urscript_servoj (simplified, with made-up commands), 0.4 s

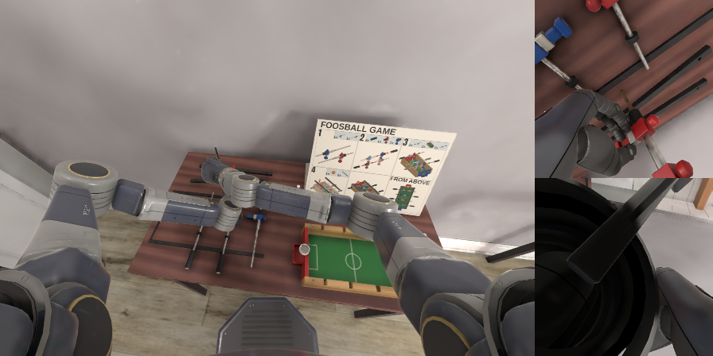R joints 2 52 -83 79 -3 -41 -8, 558 162 168, 86 -3 -51, 4 100 0, 6, tips 14 32 124, 16 61 125, 6 44 67, -9 40 60, -21 37 55. L joints 28 70 -130 91 3 -63 -69, 560 134 86, 100 0 -3, 3 -7 100, 8, tips 15 -35 123, 24 -59 125, 6 -57 124, -10 -41 59, -20 -38 54. Torso joints 648. Base. Head 0 53. Camera 108 1 701, 60 0 -80, 0 -100 0
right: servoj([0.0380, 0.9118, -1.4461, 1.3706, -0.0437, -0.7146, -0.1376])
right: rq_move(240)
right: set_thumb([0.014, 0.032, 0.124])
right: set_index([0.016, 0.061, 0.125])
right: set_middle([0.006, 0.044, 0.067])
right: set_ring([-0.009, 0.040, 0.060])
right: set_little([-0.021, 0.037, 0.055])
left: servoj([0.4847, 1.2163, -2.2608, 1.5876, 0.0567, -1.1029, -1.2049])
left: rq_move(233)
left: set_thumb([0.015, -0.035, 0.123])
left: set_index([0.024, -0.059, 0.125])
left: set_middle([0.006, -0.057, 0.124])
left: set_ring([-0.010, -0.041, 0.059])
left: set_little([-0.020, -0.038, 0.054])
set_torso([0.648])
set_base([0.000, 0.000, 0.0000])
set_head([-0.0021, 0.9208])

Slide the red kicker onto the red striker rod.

right: servoj([0.0402, 0.9087, -1.4471, 1.3784, -0.0480, -0.7194, -0.1382])
right: rq_move(239)
right: set_thumb([0.015, 0.030, 0.124])
right: set_middle([0.006, 0.044, 0.068])
right: set_ring([-0.010, 0.040, 0.060])
left: servoj([0.4843, 1.2149, -2.2615, 1.5866, 0.0551, -1.1039, -1.2038])
left: rq_move(255)
left: set_thumb([0.018, -0.057, 0.114])
left: set_index([0.021, -0.046, 0.120])
left: set_middle([0.005, -0.048, 0.120])
left: set_ring([-0.010, -0.040, 0.059])
left: set_little([-0.020, -0.039, 0.054])
